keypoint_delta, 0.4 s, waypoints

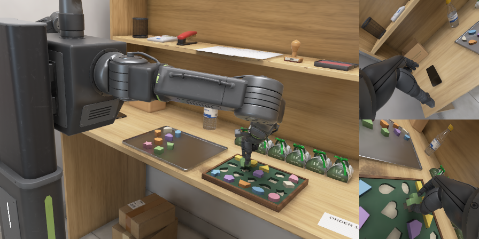R 251 497 1042, 0 100 0, -8 0 100, 12, tips 13 21 105, 13 54 106, 5 37 55, -9 35 49, -18 34 45. L -391 271 1423, 0 100 0, -66 0 -75, 81, tips 13 10 103, 18 -89 104, 3 -90 105, -11 -90 102, -24 -88 86. Base. Camera 552, 2 33 94, 100 -5 0

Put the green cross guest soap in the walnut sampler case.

R504504498499500511501501487t500508498i501492498m500500501r500500500l500500500 L500500500500500501500500501 B500500500
